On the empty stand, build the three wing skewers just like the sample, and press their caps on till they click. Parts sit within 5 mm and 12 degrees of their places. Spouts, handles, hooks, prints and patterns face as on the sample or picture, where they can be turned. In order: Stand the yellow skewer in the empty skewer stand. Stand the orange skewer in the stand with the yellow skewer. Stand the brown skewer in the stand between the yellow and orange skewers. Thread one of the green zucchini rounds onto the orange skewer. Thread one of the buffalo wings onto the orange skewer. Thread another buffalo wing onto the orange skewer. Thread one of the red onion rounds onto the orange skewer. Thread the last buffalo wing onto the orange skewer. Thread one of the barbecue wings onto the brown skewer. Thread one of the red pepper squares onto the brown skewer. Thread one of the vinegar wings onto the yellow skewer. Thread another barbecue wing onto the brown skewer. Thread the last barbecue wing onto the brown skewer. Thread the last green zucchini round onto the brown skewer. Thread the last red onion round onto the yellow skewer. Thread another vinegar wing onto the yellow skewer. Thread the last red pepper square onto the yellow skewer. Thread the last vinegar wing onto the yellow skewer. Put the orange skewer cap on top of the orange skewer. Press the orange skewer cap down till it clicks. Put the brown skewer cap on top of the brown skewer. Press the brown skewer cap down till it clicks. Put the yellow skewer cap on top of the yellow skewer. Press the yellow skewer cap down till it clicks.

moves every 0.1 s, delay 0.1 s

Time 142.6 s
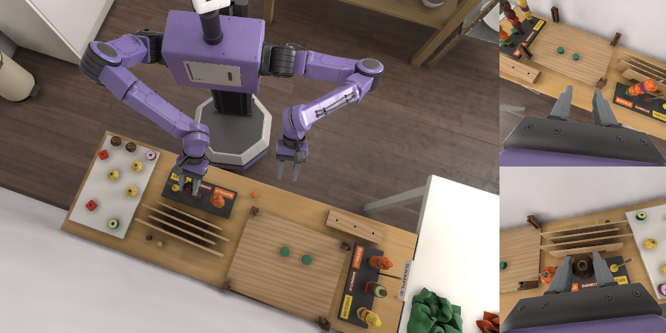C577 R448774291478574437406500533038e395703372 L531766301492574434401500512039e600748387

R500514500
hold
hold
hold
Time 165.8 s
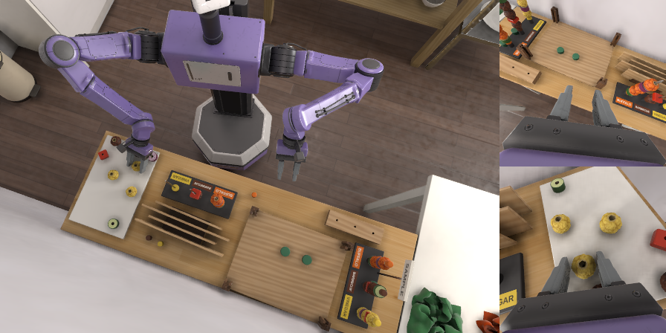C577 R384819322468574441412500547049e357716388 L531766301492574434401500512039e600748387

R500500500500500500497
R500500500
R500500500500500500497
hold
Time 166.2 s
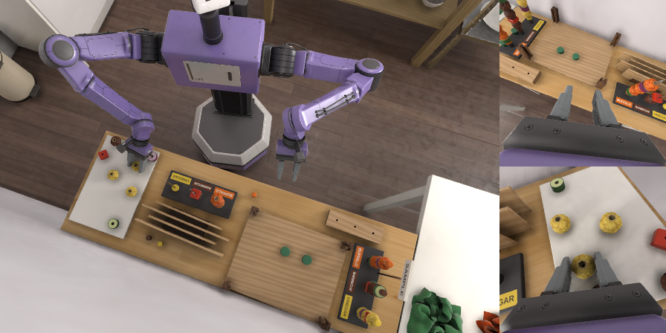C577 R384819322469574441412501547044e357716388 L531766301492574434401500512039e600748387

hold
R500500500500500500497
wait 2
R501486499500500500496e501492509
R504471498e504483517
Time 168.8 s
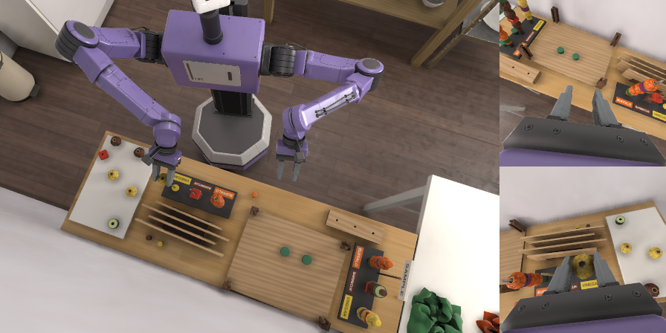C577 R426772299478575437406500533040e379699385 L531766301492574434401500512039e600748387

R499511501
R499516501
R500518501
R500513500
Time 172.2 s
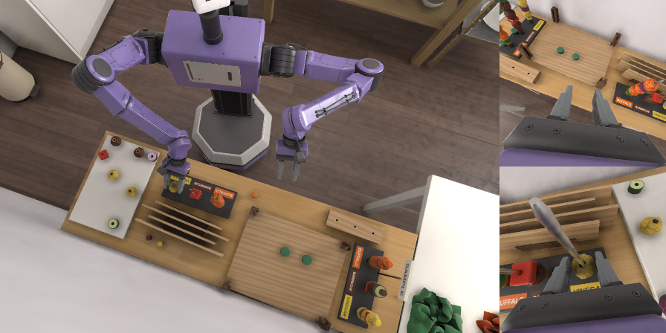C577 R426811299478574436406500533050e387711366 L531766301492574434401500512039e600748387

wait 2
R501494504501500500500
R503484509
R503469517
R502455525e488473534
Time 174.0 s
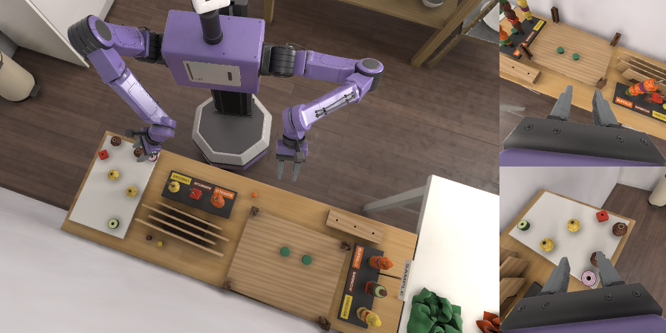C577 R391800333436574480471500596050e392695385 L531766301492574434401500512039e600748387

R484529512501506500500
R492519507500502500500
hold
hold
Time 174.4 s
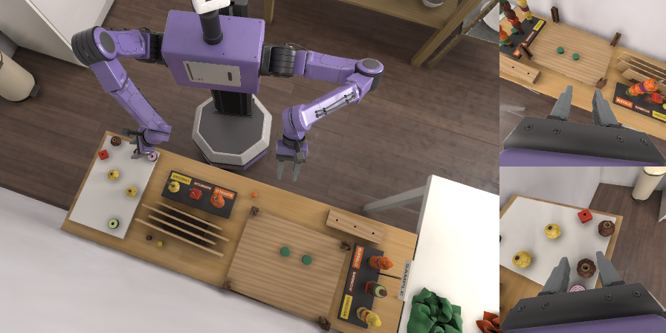C577 R384809338434574489482499598050e393698380 L531766301492574434401500512039e600748387

hold
hold
R500502500
R500509499e499506492
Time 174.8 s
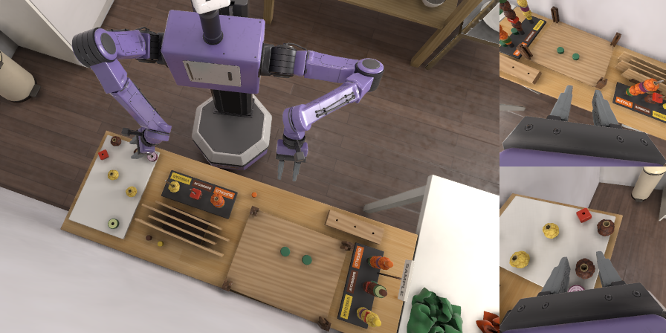C577 R384810338434574489483500598050e393698379 L531766301492574434401500512039e600748387

R500518500e501511484
R500525500e503515479
R500526500
R500519500
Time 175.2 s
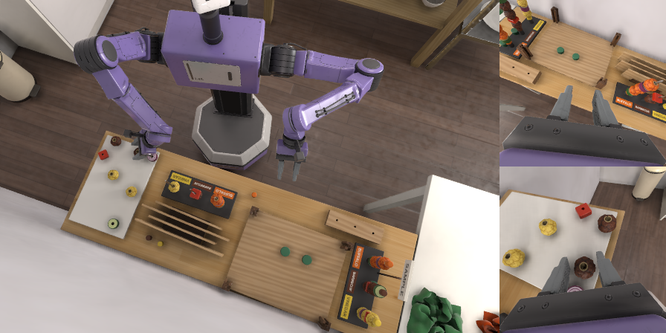C577 R384815338434574489483500599050e394700376 L531766301492574434401500512039e600748387

hold
hold
R500500500500500500497
R500500500
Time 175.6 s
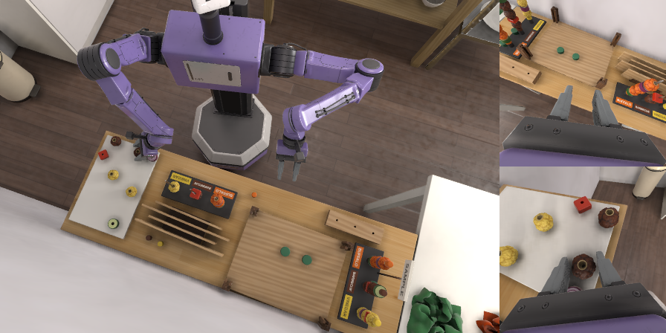C577 R384819338434574489483500599049e395703372 L531766301492574434401500512039e600748387

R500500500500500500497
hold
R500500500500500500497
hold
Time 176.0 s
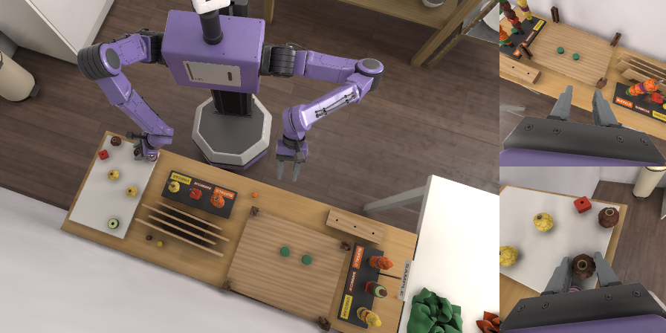C577 R384819338434574489483500599042e395703372 L531766301492574434401500512039e600748387

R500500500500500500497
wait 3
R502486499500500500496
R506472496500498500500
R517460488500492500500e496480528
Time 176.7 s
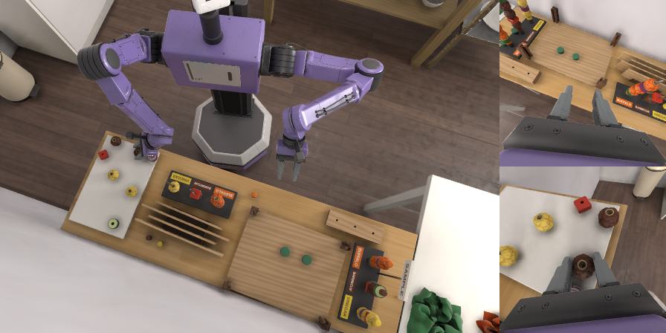C577 R384819338434574489483500599041e395703372 L531766301492574434401500512039e600748387

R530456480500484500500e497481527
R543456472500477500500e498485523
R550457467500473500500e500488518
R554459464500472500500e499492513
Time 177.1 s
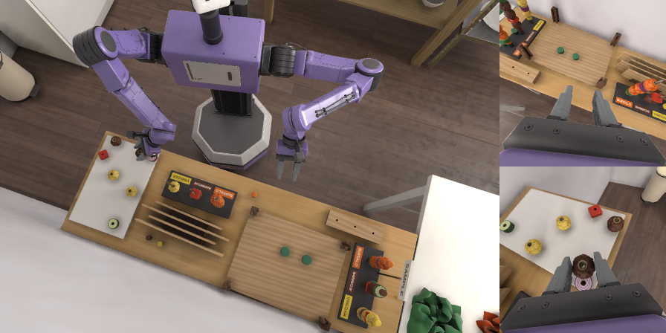C577 R391806333436574480470500595041e394697381 L531766301492574434401500512039e600748387

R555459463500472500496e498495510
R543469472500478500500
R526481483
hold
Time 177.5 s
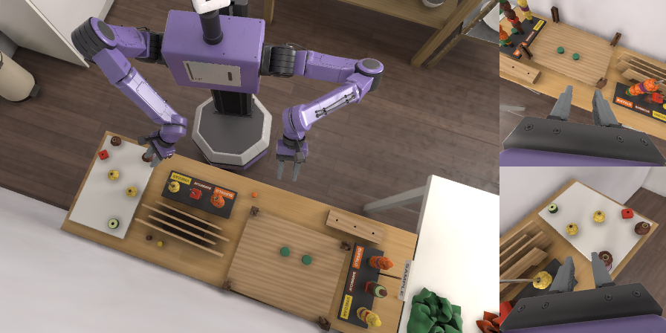C577 R408793322445574462443499582033e394695384 L531766301492574434401500512039e600748387

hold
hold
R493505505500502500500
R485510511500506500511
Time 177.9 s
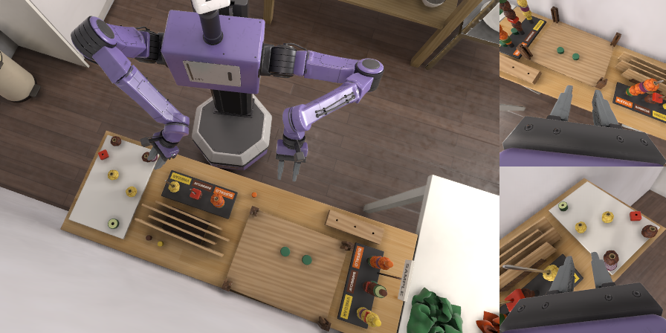C577 R411791320447574460439499579033e394695385 L531766301492574434401500512039e600748387

R475518518500512500500
R469523522499517500506
R467526523500519500500
R470526522500518500500e502505491
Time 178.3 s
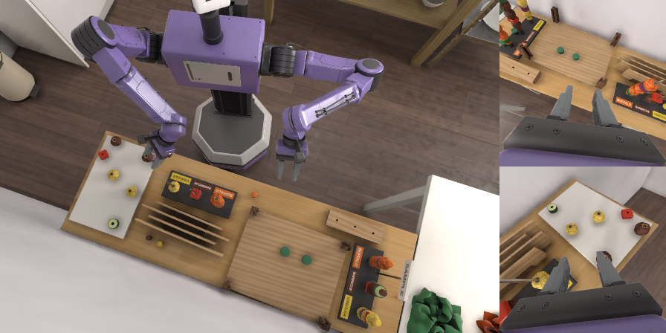C577 R405795324443574465447500585051e394695385 L531766301492574434401500512039e600748387

R474526519500513500500
R479525515
R486519510
hold
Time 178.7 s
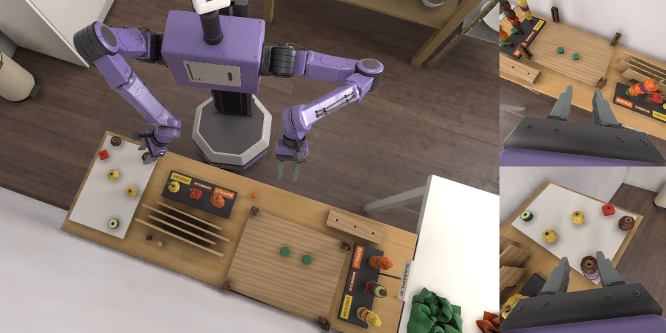C577 R396804330438574474462500592051e395696382 L531766301492574434401500512039e600748387

hold
hold
hold
hold
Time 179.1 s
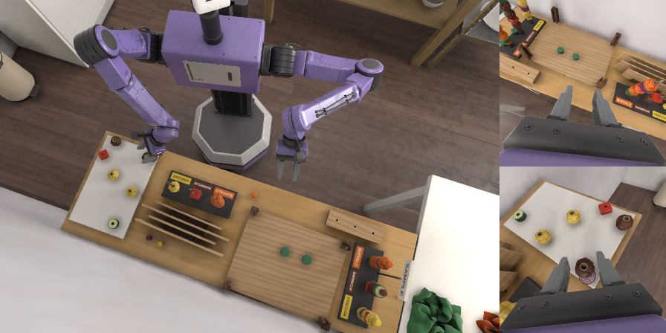C577 R394806332438574475462500593051e395697380 L531766301492574434401500512039e600748387

R500509499
R500518498
R500525498
R500526499
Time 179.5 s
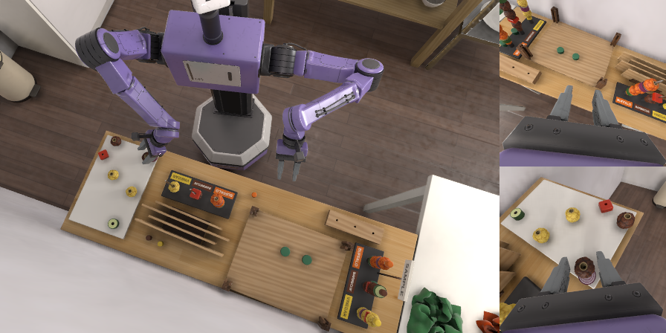C577 R394810331438574475462500593051e396698379 L531766301492574434401500512039e600748387

R500519500
Re499506492
hold
R500500500500499499497
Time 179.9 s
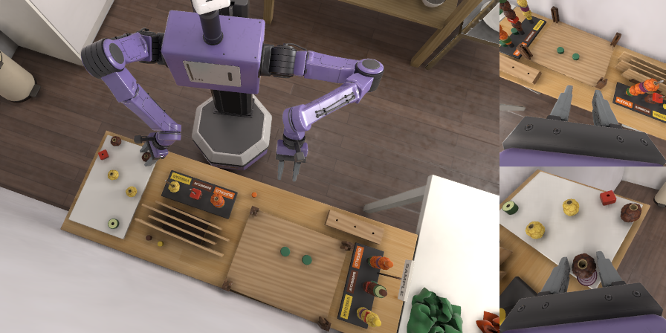C577 R394815331438574475462500593051e398701373 L531766301492574434401500512039e600748387

R500500500500500500496
R500500500500500500497
hold
R500500500500500500497
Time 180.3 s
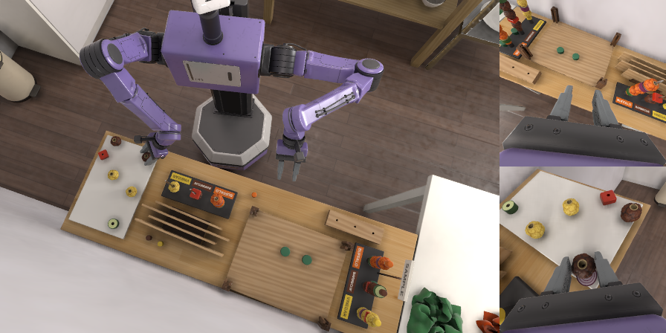C577 R394815331438574475462500592045e397702373 L531766301492574434401500512039e600748387

hold
R500500500500500500497
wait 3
R499491499500500500496
R499482498
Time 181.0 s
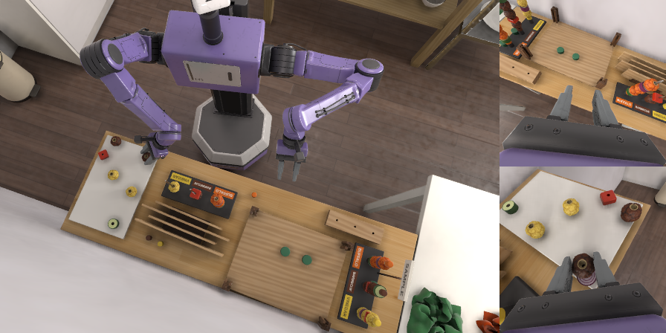C577 R394815331438574475462500592040e397702373 L531766301492574434401500512039e600748387

R497475494
R496474492500500500506
R496481492
hold
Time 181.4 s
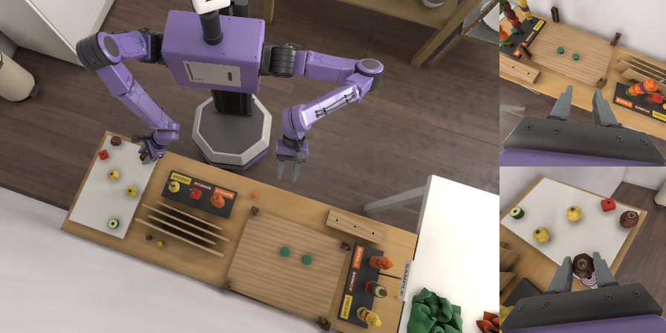C577 R394809330438574475462500592039e395699378 L531766301492574434401500512039e600748387

hold
R500499499
hold
hold
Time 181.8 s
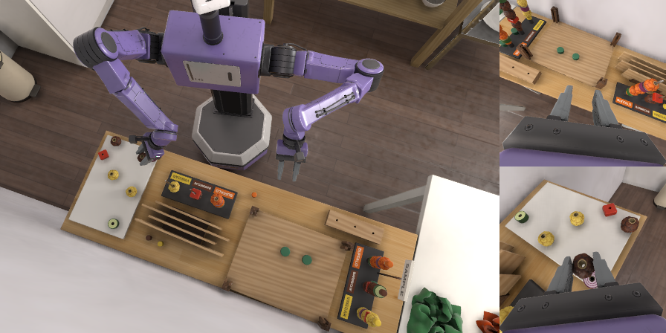C577 R393807329438574475462500592038e394698379 L531766301492574434401500512039e600748387

R505493497500498500500
R512485493500496500500
R523476486500490500500e498494509
R534470480500485500500e497494510
R542467475500480500500
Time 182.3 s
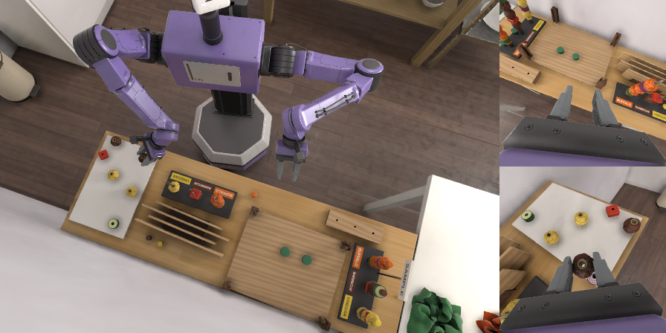C577 R396803327439574472459500591038e394697381 L531766301492574434401500512039e600748387

R547465473500478500500
R549464472500476500500
R550463472500476500500
R550462472500475499500e493501501
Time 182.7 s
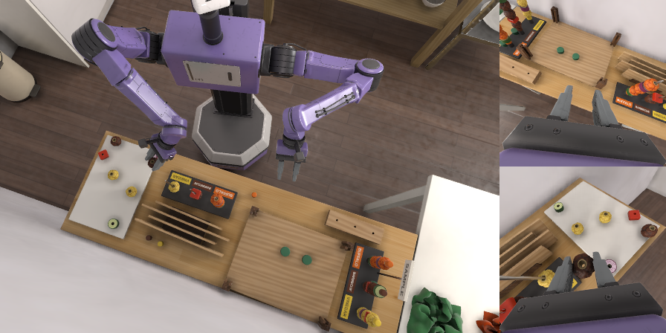C577 R410792319447574460439499579038e394695384 L531766301492574434401500512039e600748387

R550462472499476499500e492502498
R550462472499476499500
R549464472499476500500
R546467474500476500500
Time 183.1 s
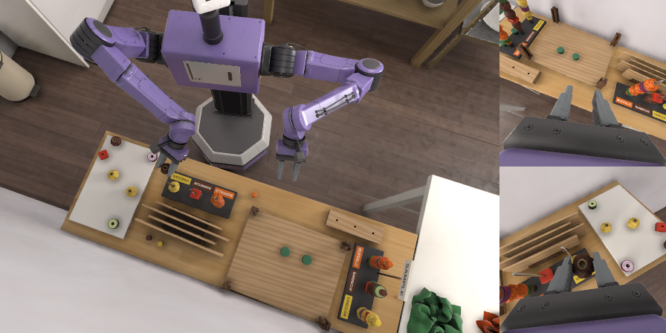C577 R426780310460575447420500560038e392695384 L531766301492574434401500512039e600748387

R542472475500477500500
R536480474500481500500
R531488471499487499500e505512481
R525498469
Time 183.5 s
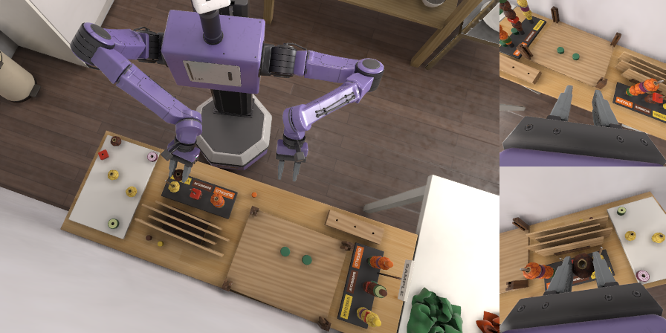C577 R440771302474575439408499539038e392697381 L531766301492574434401500512039e600748387

R520506470499496500500
R512508478
R506506488500499500500
hold
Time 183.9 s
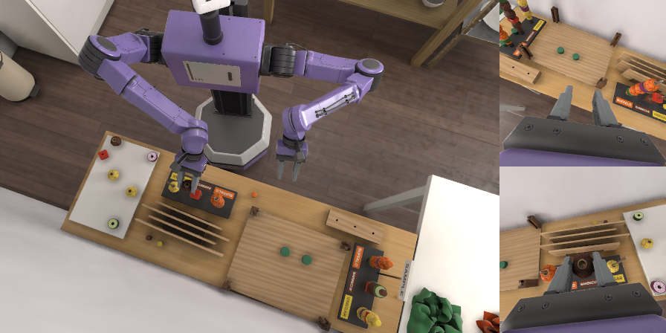C577 R447771292478574437405500533038e396701374 L531766301492574434401500512039e600748387

hold
hold
hold
hold
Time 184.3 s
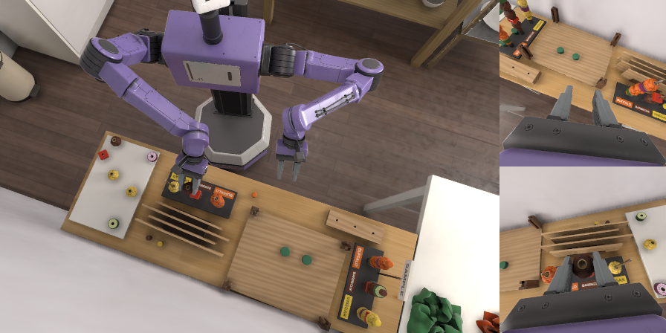C577 R448772291478574437405500532038e397702373 L531766301492574434401500512039e600748387

R500505500
R500511501
R500519501
R500526501
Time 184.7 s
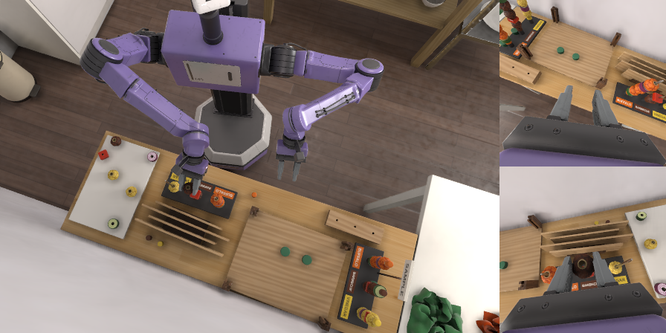C577 R448773291478574437405500532038e397702373 L531766301492574434401500512039e600748387

R500537500e506510488
R500548501e508514483
R499556500e510518480
R500557500e512518480
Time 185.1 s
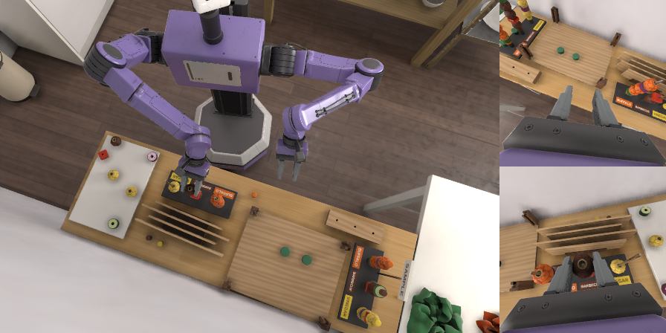C577 R448782292478574436405500533038e399704370 L531766302492574434401500512039e600748387

R500547500e510516484
R500535501
R500521501
hold
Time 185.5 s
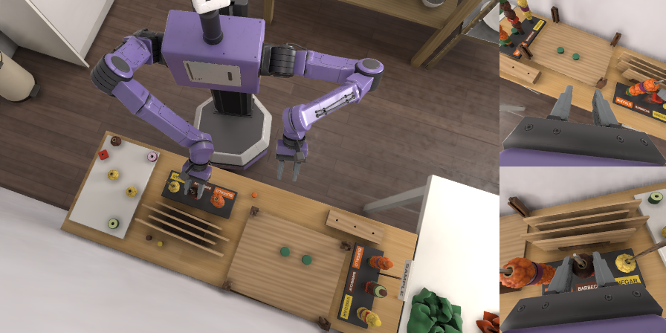C577 R448797291478574436405500533038e402709365 L531766301492574434401500512039e600748387

hold
hold
R500500500500500500500
hold
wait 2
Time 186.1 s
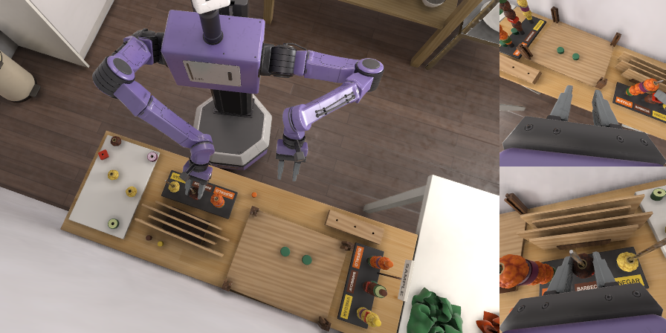C577 R448799292478574436405500532038e403710364 L531766301492574434401500512039e600748387

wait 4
R500500500500500500512
hold
hold
R501494503
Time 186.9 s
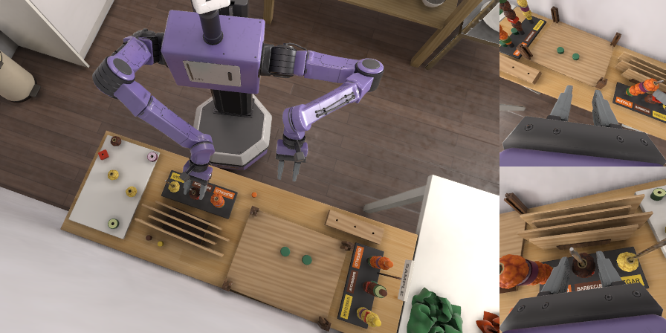C577 R448799292478574436405500532050e403710364 L531766301492574434401500512039e600748387

R502484508
R503469515
R502455523e487477525
R493452530500504500500
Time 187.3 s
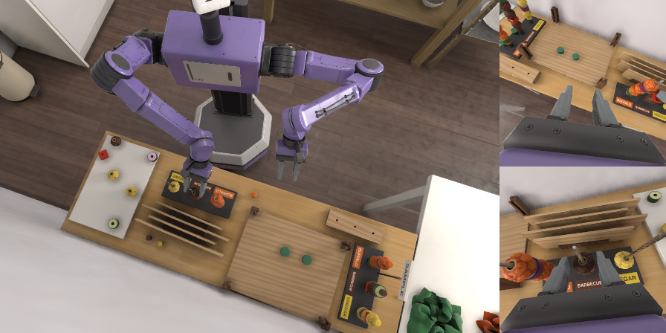C577 R449794294478574436405500532050e402707366 L531766301492574434401500512039e600748387

R480459535501510499500
R463477537501518500500
R449494536501526500500
R439509535501530500500e497485523
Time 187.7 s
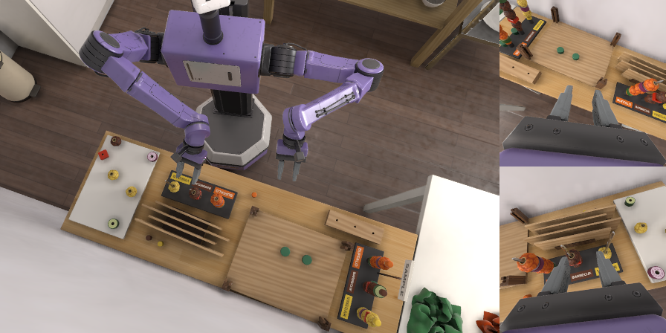C577 R442782305472574439409501542050e397699377 L531766301492574434401500512039e600748387

R435516535500531500500e496489519
R433519535500531500500e494492516
R433520536500530501500e495493514
R433520536501530501500e494495512
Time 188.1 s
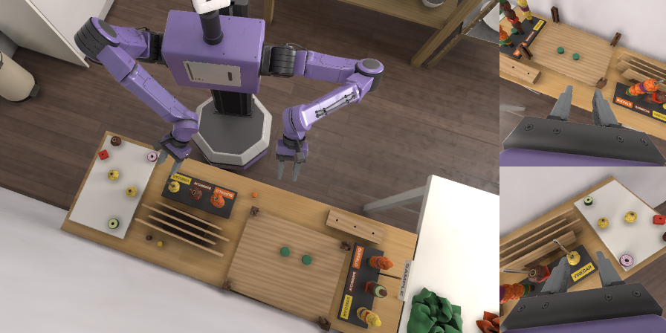C577 R422786315454574451428501569050e396695384 L531766301492574434401500512039e600748387

R434520536501530501500e494496510
R434520536501530500500e492497509
R435520536500530500500e491499507
R435520537500530500500e490500505
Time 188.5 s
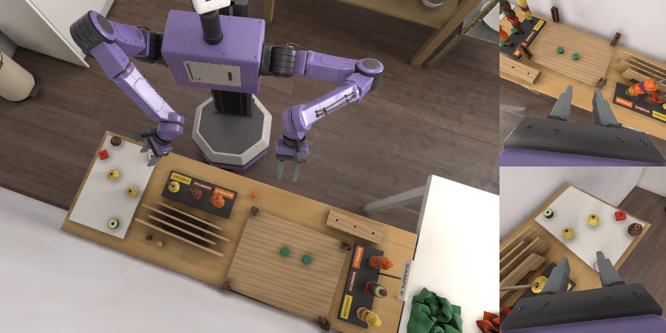C577 R401792326441575469453500588050e393693388 L531766301492574434401500512039e600748387

R436520537500530501500e489502504
R436520537501530501500e487503502
R437520537501530501500e485505500
R439521536501529500500
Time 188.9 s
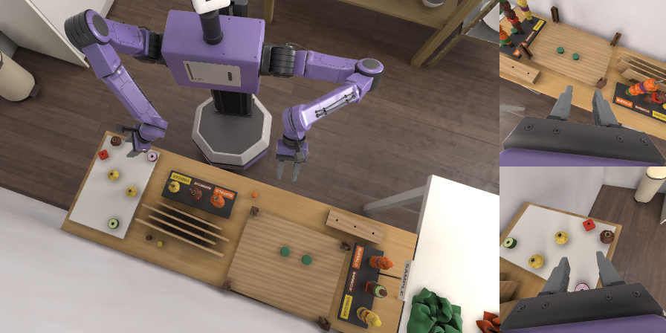C577 R381799338434575489484500599050e389693389 L531766301492574434401500512039e600748387

R442522535500529500500
R450524530500523500500
R460525524
R474521516
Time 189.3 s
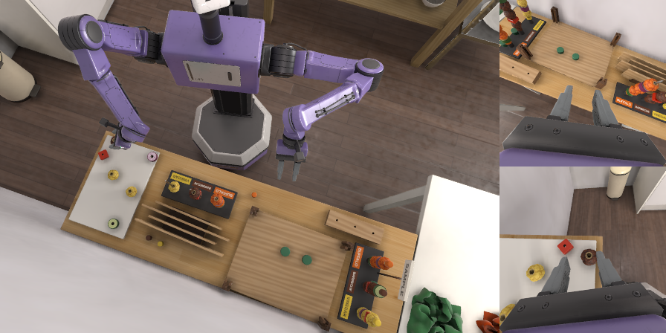C577 R364806348434575508513500599050e384695389 L531766301492574434401500512039e600748387

R486514509
hold
hold
hold
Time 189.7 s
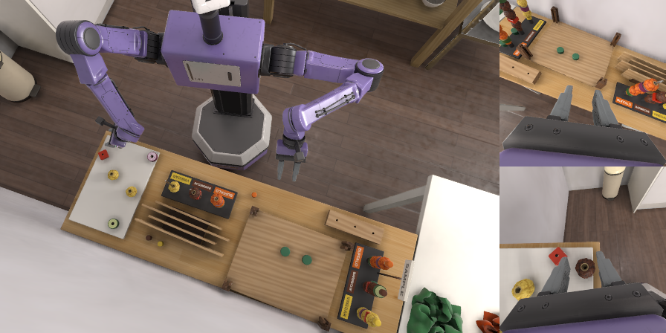C577 R359810351434575510516500599050e382697387 L531766301492574434401500512039e600748387

R500501500e497502499
R499509500e497506492
R499518501e498510485
R499525501e499514478
R499525500e500515478
